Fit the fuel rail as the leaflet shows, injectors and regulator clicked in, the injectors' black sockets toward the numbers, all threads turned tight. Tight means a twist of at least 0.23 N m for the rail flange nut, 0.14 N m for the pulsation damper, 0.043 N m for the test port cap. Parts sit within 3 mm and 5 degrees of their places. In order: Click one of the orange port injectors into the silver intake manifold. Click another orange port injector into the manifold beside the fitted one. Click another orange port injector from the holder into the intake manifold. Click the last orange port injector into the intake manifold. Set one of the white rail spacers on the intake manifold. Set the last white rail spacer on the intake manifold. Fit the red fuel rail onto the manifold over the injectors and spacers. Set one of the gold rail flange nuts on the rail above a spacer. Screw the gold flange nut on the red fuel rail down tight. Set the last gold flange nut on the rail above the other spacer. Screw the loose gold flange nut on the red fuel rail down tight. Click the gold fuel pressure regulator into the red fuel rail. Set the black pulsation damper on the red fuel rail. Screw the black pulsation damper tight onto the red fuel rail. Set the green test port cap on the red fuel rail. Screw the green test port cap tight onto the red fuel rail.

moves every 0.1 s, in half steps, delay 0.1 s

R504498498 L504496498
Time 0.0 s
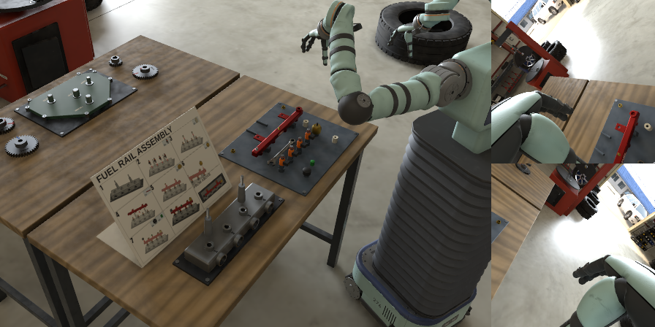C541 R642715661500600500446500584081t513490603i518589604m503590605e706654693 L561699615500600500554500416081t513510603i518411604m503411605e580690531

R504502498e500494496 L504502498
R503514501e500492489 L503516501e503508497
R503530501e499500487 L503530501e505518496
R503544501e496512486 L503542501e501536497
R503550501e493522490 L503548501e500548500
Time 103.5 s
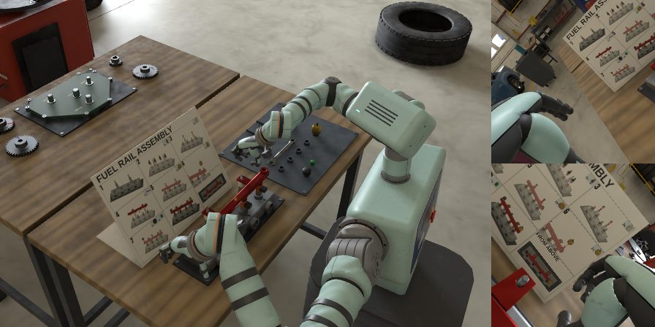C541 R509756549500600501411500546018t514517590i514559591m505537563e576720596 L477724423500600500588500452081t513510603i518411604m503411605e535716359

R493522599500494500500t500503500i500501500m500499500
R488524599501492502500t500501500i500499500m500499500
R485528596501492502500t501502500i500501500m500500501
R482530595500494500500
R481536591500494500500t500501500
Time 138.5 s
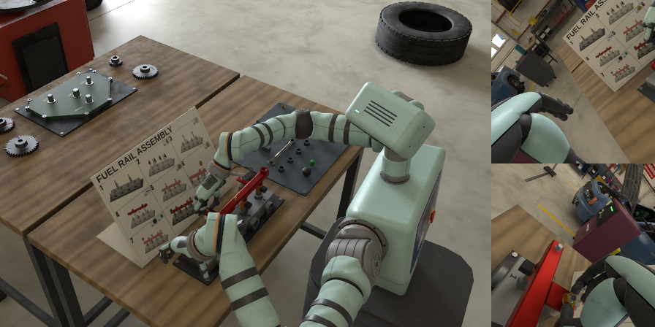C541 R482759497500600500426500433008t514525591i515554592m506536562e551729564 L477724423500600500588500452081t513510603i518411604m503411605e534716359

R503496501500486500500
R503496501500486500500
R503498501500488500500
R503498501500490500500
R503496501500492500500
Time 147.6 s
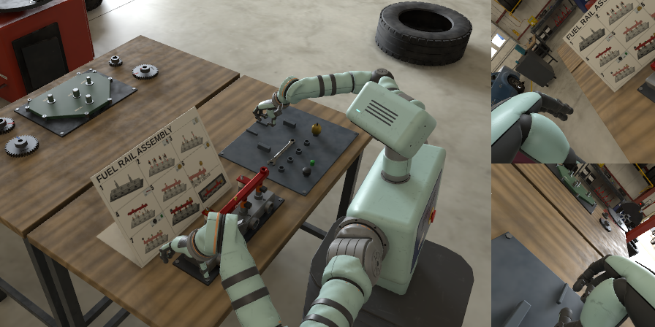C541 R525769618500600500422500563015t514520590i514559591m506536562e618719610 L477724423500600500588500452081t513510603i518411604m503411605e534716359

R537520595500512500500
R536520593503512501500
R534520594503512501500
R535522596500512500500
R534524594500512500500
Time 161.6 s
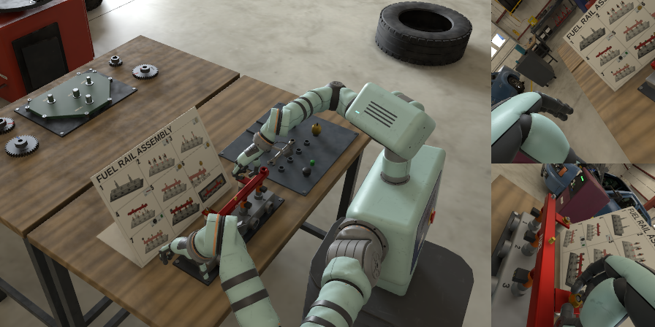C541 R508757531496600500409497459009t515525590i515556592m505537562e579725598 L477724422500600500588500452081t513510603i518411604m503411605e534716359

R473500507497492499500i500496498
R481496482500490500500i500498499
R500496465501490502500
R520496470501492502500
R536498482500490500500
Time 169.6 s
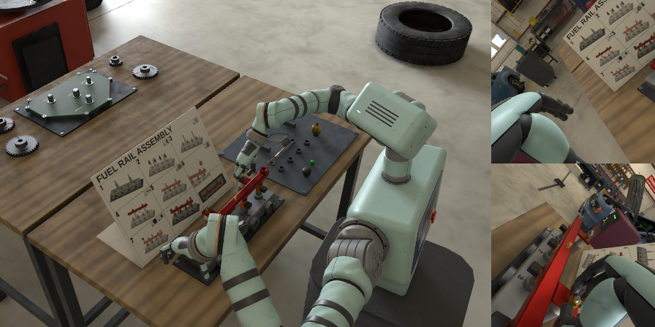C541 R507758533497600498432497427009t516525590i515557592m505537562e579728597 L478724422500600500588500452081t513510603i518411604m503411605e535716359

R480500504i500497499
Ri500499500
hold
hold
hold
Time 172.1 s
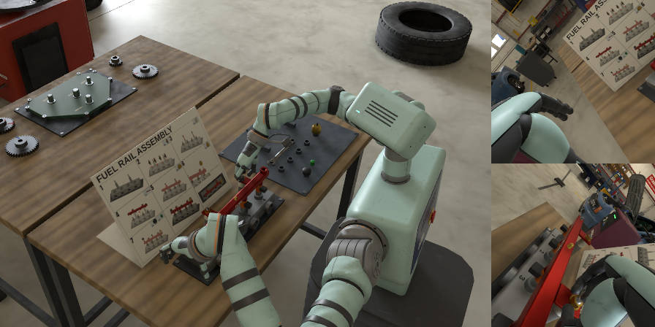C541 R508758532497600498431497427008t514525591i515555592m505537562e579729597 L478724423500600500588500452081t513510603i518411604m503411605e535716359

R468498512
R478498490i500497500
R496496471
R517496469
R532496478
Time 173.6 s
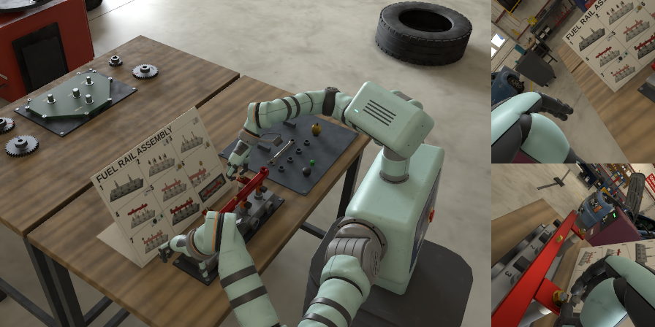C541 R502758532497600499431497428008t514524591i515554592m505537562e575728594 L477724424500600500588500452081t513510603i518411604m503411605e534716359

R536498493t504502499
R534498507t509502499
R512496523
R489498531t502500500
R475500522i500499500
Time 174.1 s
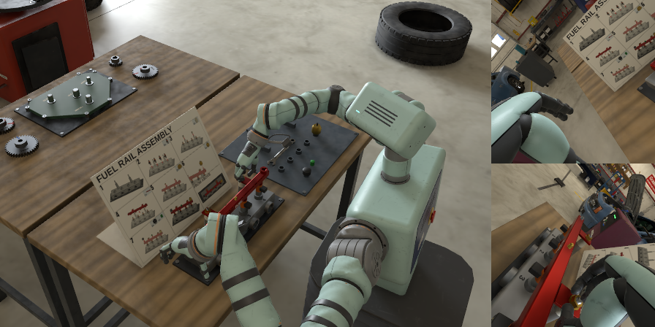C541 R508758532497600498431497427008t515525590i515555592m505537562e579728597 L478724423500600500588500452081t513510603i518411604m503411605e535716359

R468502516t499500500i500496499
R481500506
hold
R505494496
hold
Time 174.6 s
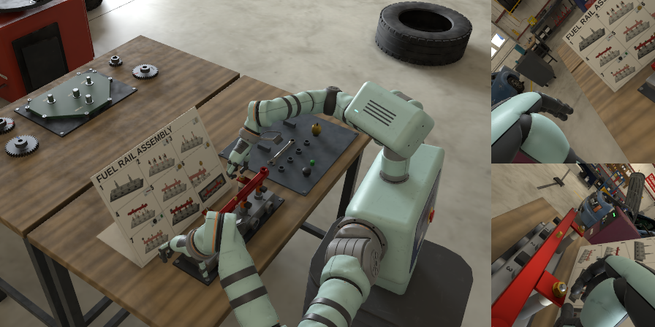C541 R503759535497600498431497427008t515525590i515554592m505537562e577729596 L477724424500600500588500452081t513510603i518411604m503411605e534716359

hold
hold
R506500498499510498500t500499500i500501500
R512500493501520497500
R515498489501522497500
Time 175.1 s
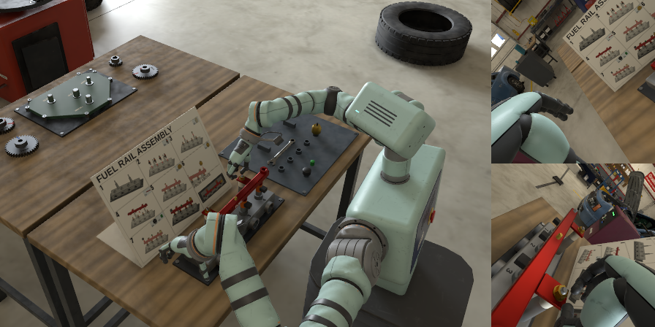C541 R503759534498600498429497430008t515525590i515554592m505537562e577728596 L477724423500600500588500452081t513510603i518411604m503411605e534716359

R513498490501522497500
R509498496501514497500
hold
R503498501
hold
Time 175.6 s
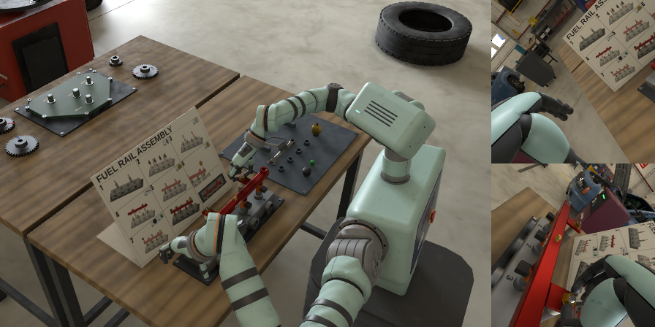C541 R505759532500600500419500441009t514524590i515555592m505537562e577726596 L477724423500600500588500452081t513510603i518411604m503411605e534716359

hold
hold
R504496500
R504496500
R504496500
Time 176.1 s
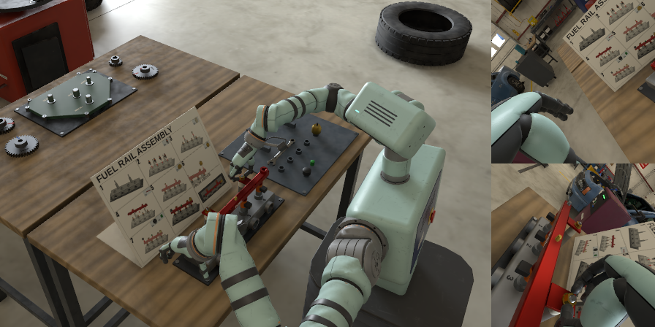C541 R505759532500600500419500441009t514524590i515555592m505537562e577726596 L477724423500600500588500452081t513510603i518411604m503411605e534716359

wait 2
Rt500502500i500497500
Rt500505500i500495500
Ri500495500
Ri500495500
Rt501501499i501496498
Rt502511493i503487491m500500498
Rt503520487i505479484m500500497
Rt503523485i506477482
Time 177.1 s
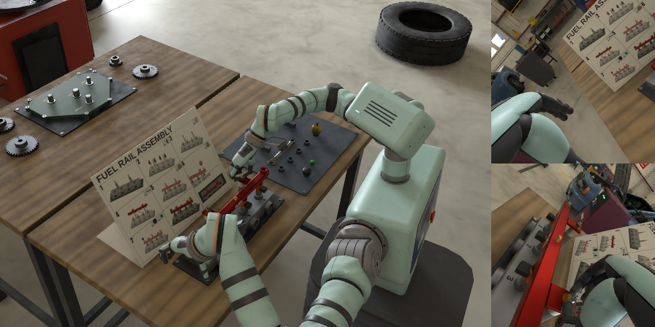C541 R505759532500600500419500441004t515527590i515551592m505537562e577726596 L477724423500600500588500452081t513510603i518411604m503411605e534716359

Rt503524484i506476481m500500497
hold
Rm500500497
hold
hold
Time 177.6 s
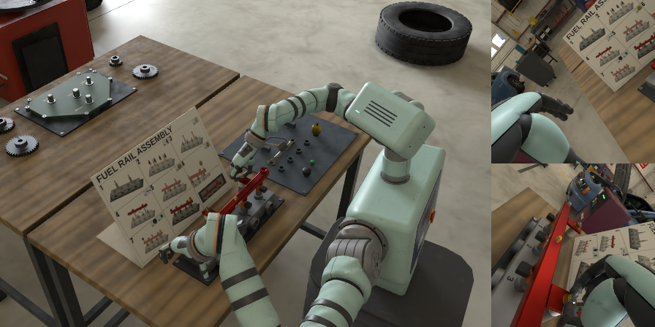C541 R506759532500600500419500441003t513528590i515550592m505537557e577726596 L477724423500600500588500452081t513510603i518411604m503411605e534716359

R503498501500514500500m501500498
R503500501500530500500
R503500501500536500500
R503500501500536500500m500500498
R503502501500536500500
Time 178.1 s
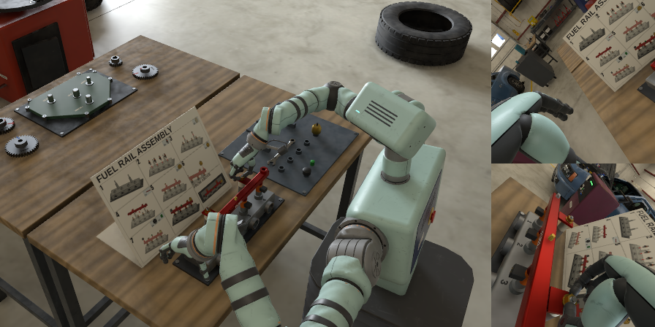C541 R506759532500600500410499456003t512528590i515550592m506537555e577724596 L477724423500600500588500452081t513510603i518411604m503411605e534716359

R503502501500536500500
R503502501500534500500e487496490
R503502501500534500500
R503502501499536498500
R504502500499536498500
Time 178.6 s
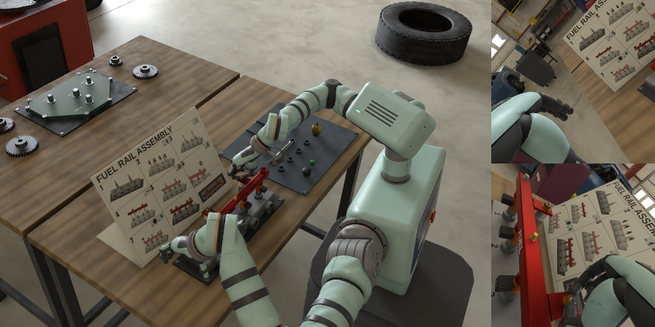C541 R505759532499600500401499488003t512528590i515550592m506537553e575721595 L477724423500600500588500452081t513510603i518411604m503411605e534716359

R504502500502536499500
R503502501502536499500
R503502501500538500500
R503502501500538500500t508524483m500501499
R503502501499536498500
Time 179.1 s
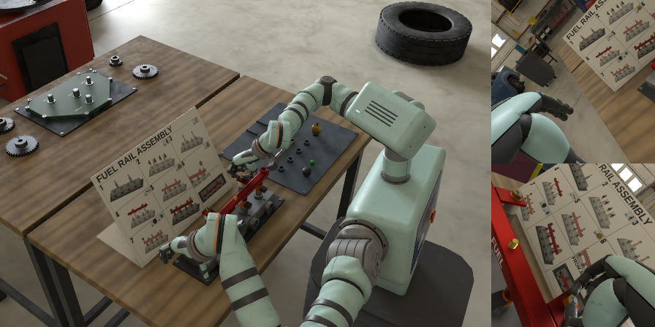C541 R505759532499600500402499522003t510528590i516550592m506537553e569716591 L477724423500600500588500452081t513510603i518411604m503411605e534716359

R503502501499536498500
R503502501499536498500
R503502501502538499500
R503502501502538499500
R503502501500534500500t512524482i505477481
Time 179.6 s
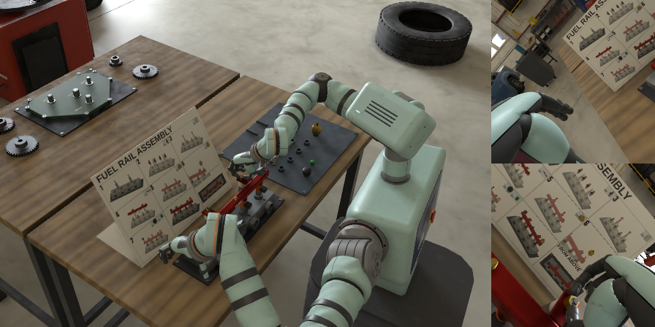C541 R505759532499600500415499553003t508528590i516550592m506538552e564709584 L477724423500600500588500452081t513510603i518411604m503411605e534716359

R503502503500522500500
hold
hold
R505502502499502498500t511520488i503482487
R506502504t505507497i501493496
R509502505t500499500i500501500
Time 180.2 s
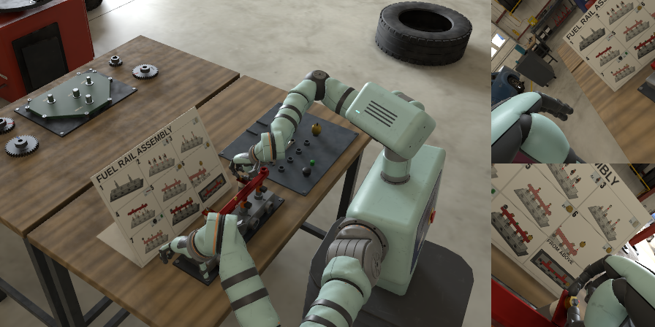C541 R505759532499600500425499566003t507528590i516550592m506538552e561705581 L477724423500600500588500452081t513510603i518411604m503411605e534716359

R509500505t500498500
R506498504t499497500i499502500
R504494500t499497501i499503500
Rt500496500i500505500
R502496499t503498501i499503500m500499504
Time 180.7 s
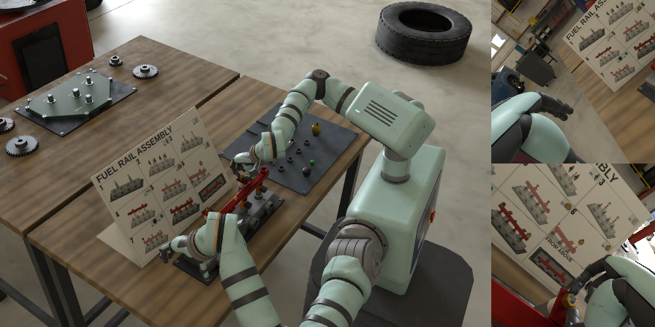C541 R506759532500600500425500566007t506525590i516552592m506538552e561704581 L477724423500600500588500452081t513510603i518411604m503411605e534716359

Rt505499500m500498506
Rt506501500m500499507
Rt506501500i500499499m500500507
R503498501500498500500
R503498501500494500500t502501500
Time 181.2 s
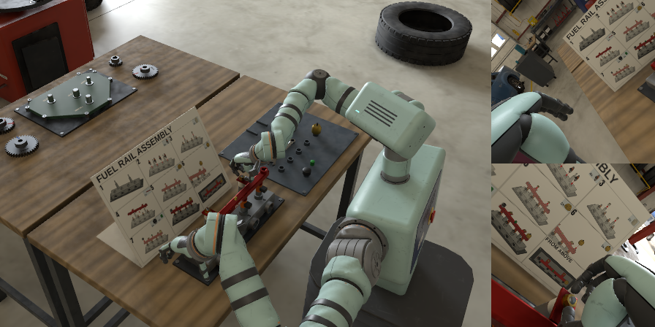C541 R506758532500600500425500566009t513524590i515555592m506536560e561704581 L477724423500600500588500452081t513510603i518411604m503411605e534716359

R504496500500492500500
R504496500500492500500
R503498501500490500500
R503498501500488500500e504522509
R503498501500486500500
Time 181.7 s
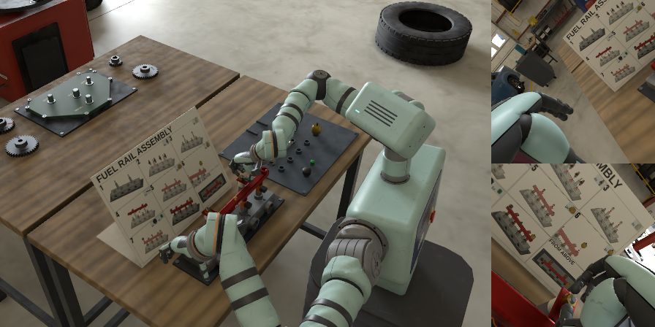C541 R506758532500600500420500560008t515524590i515554591m506537563e562706583 L477724423500600500588500452081t513510603i518411604m503411605e534716359

R503498501500484500500
R503496501498484501500
R503498501498482501500
R504498500501480502500
R504498500501478502500
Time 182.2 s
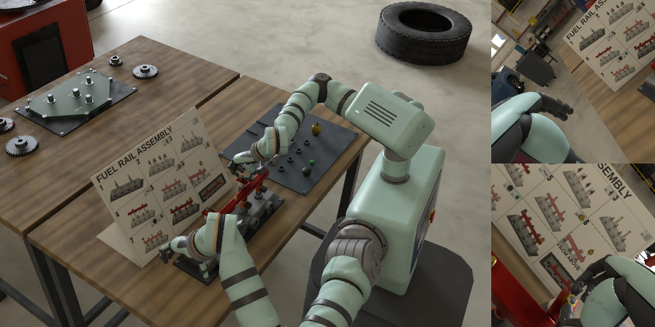C541 R506758532500600500412500548008t515524590i515554591m506537563e565711586 L477724423500600500588500452081t513510603i518411604m503411605e534716359

R503498501500478500500
R503498501500476500500
R503496501500474500500
R503496501500474500500
R503498501498472501500
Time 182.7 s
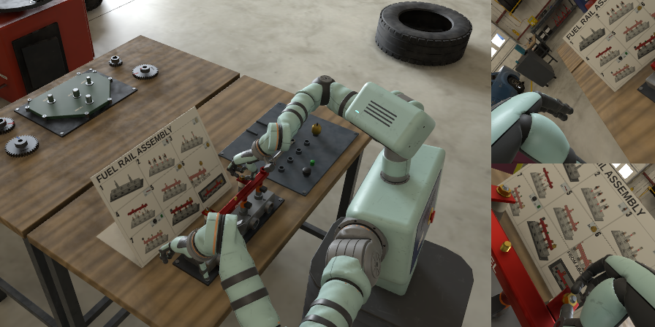C541 R506758532500600500404500526008t515524590i515554591m506537563e569715590 L477724423500600500588500452081t513510603i518411604m503411605e534716359

R503498501498470501500
R503498501500468500500
R503498501500466500500
R503498501500464500500
R503498501500464500500
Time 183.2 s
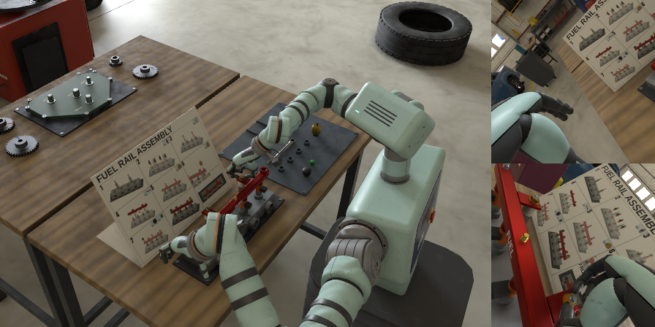C541 R506759532500600500400500497008t515524590i515554591m506537563e573720594 L477724423500600500588500452081t513510603i518411604m503411605e534716359

R503498501500464500500
R503498501498464501500
R502496499498464501500
R503498501500466500500
R503498501500468500500
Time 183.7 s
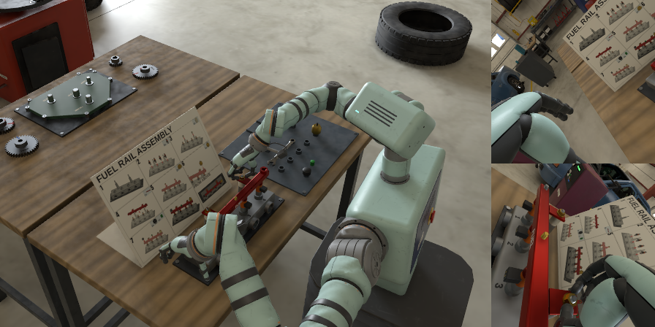C541 R506759532500600500407500463008t515524590i515554591m506537563e577724596 L477724423500600500588500452081t513510603i518411604m503411605e534716359

R503498501500468500500
R503498501500470500500
R503498501500472500500
R503496501500474500500
R503496501500476500500
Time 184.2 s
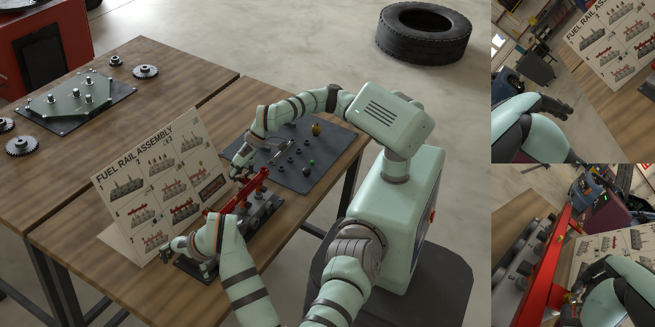C541 R506759532500600500422500438008t515524590i515554591m506537563e577727596 L477724423500600500588500452081t513510603i518411604m503411605e534716359

R503498501501478502500
R504498498501478502500
R502498499500480500500
R503498501500482500500
R503498501500482500500
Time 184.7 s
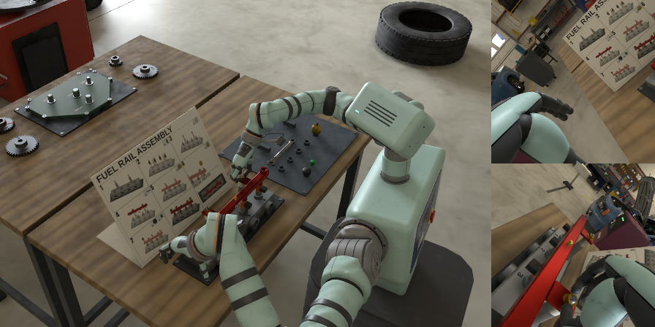C541 R505759532500600500437500422008t515524590i515554591m506537563e576728595 L477724423500600500588500452081t513510603i518411604m503411605e534716359

R503496501500484500500
R503496501500486500500
R504498500500488500500
R503498501500490500500
R503496501500490500500
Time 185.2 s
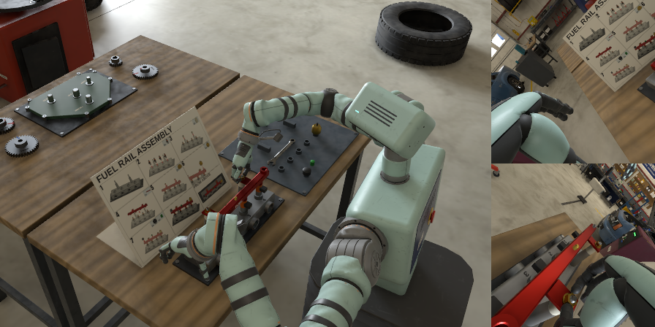C541 R506759532500600500449500414008t515524590i515554591m506537563e574729594 L477724423500600500588500452081t513510603i518411604m503411605e534716359

R503496501500492500500
R503498501500494500500
hold
hold
Rt500502500i500498500
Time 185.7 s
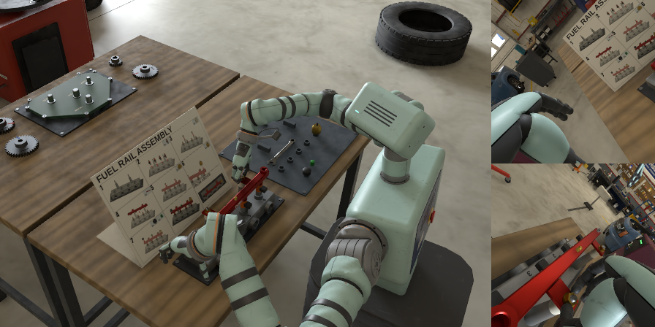C541 R505759532500600500455500411008t515524590i515554591m506537563e574730593 L477724423500600500588500452081t513510603i518411604m503411605e534716359

Rt500504500i500495500
R502496499
Rt500503500i500498500
Rt500503498i501496498
Rt501513493i503487492m500500498
Rt503521486i505480485m500500497
Rt503524484i505478483
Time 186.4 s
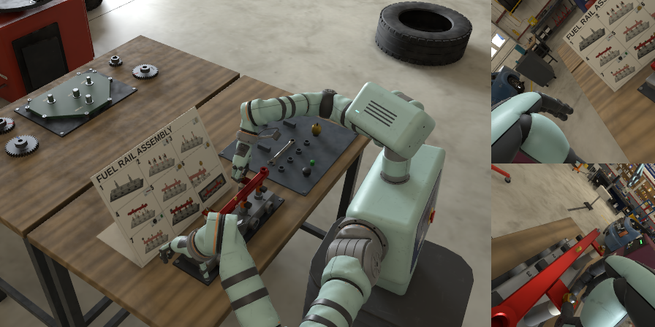C541 R505759532500600500455500411005t515527591i516551592m506537562e573729593 L477724423500600500588500452081t513510603i518411604m503411605e534716359

Rt503525483i504476482m500500497
hold
Rm500500497
Rt504525482i506476481
hold
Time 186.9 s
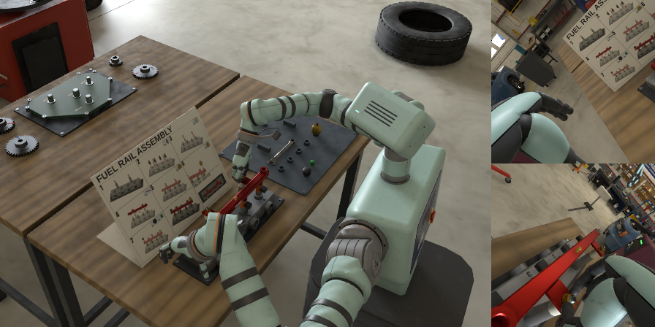C541 R505759532500600500455500410004t514527591i515551593m506537557e573729593 L477724423500600500588500452081t513510603i518411604m503411605e534716359

Rm500500497
hold
hold
R503500501498516501500
R503500501498530501500m500501499
R503500501500536500500
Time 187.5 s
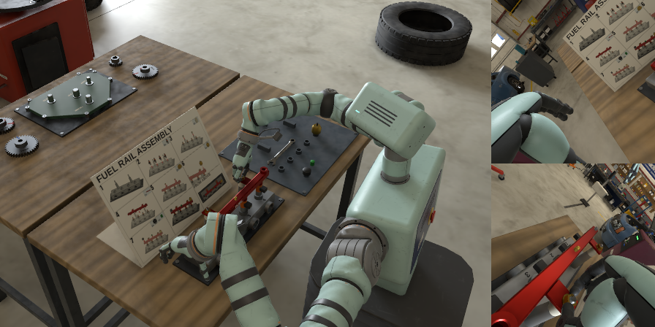C541 R506759532500600500449500414005t513527591i515551593m506537554e574729593 L477724423500600500588500452081t513510603i518411604m503411605e534716359

R503502501500538500500
R503502501500536500500
R503502501500536500500
R503502501500536500500
R503502501500536500500
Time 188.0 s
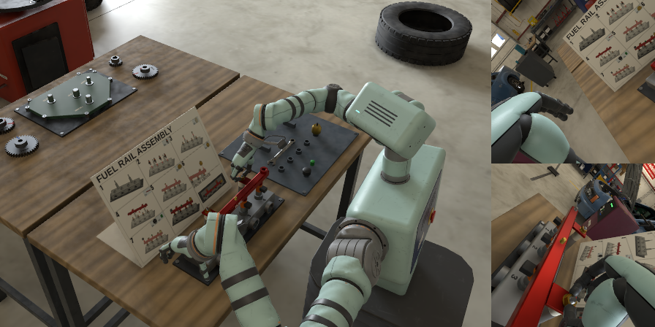C541 R506759532500600500423500436004t511527591i515551592m506538553e577726596 L477724423500600500588500452081t513510603i518411604m503411605e534716359

R504502500500536500500
R504502500500536500500
R504502500500536500500t510525481
R504502500500536500500
R504502500500536500500t509524482i505478482e490498491
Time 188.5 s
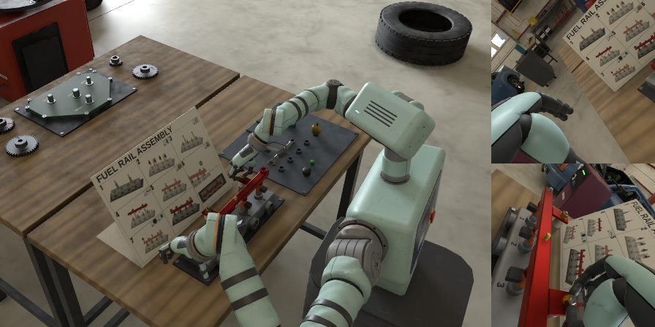C541 R505759532500600500406500465003t508528591i515550592m506538553e576723596 L477724423500600500588500452081t513510603i518411604m503411605e534716359

R504502498500538500500
R504502498501538502500
R504502498501534502500
R504500498500520500500
hold
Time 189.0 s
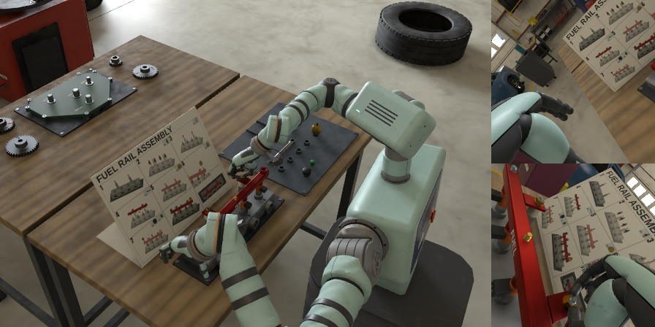C541 R505759532500600501400500496002t506528590i516549591m506538553e573720594 L477724423500600500588500452081t513510603i518411604m503411605e535716359

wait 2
R504500498t506513493i502488493
Rt500499500i500499500
R504500500i500501500
Rt499498500i499502500
R503496503t500497500i499503500
R503494503t500497500i499503501
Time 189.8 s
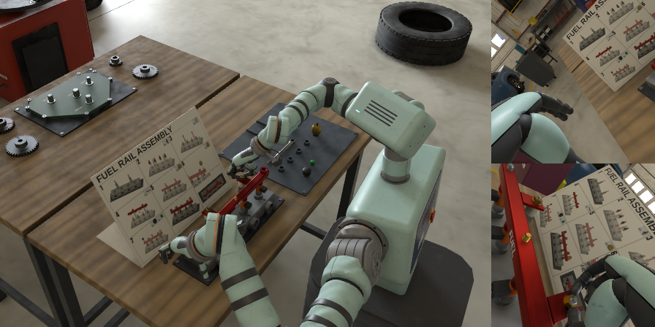C541 R505759532500600500400500497004t506527590i516550591m506538553e573719593 L477724423500600500588500452081t513510603i518411604m503411605e535716359

Rt503496500i499505500m500499503
Rt506498500i500503500m500499506
Rt507499500m500499506
Rm500500505
Rm500500503
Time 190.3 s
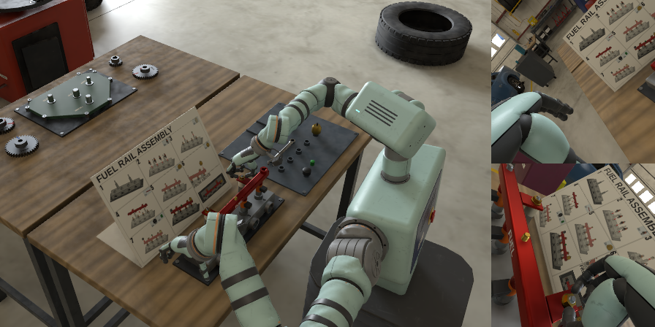C541 R506759532500600500400500497009t512523590i515555591m506536559e573719594 L477724423500600500588500452081t513510603i518411604m503411605e534716359

Rt501498503i499504505m499500505
Rt501489511i500514512m499504520
Rt501477514i501526513m499523538
Rt501472509i502530509m499544537
Rt499472504i504522501m500544522
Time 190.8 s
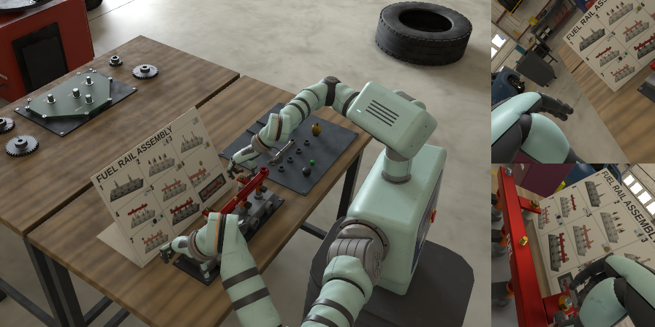C541 R505756532499600500400499497030t514518601i515574605m503547592e573718594 L478724423500600500588500452081t513510603i518411604m503411605e535716359

Rt500473501i505510499m502533506
Rt499474497
Rt499471494m501507500
Rt498467491
R514520503t498484497i500497501m500496500
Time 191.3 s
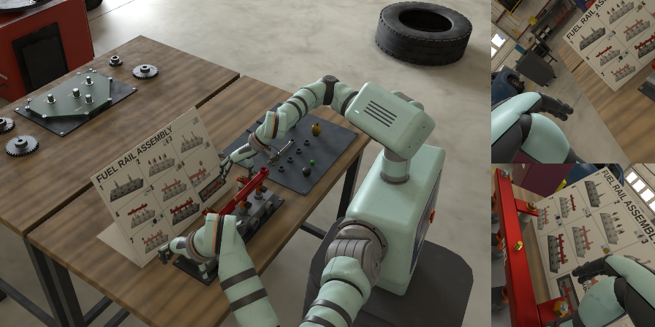C541 R504755532501600500400501498067t514509606i520589604m505589605e572717593 L477724423500600500588500452081t513510603i518411604m503411605e534716359

R514512503t498492498i500492501m500489500
R515502504t499494499i500488501m500488500
R513488505500500504500t499496499i500489500m500488500
R512470508t501497500i500491500m500495500
R518460521i500496500m500495500
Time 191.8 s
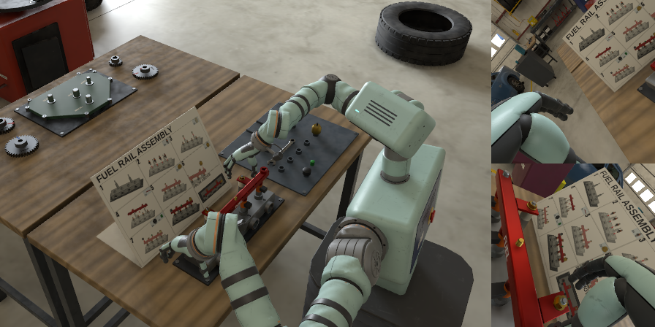C541 R506754533500600500400500498056t513507605i520575606m505575605e573716594 L478724423500600500588500452081t513510603i518411604m503411605e534716359

R530460539500502500500i500501500m500499500
R545472563t500512499i500496500m500494499
R555486581500502500500t500500499i500498500m500499500
R560496587t500510499i499494500m500494500
R562504587500502500500t500494500i500501499m500501500
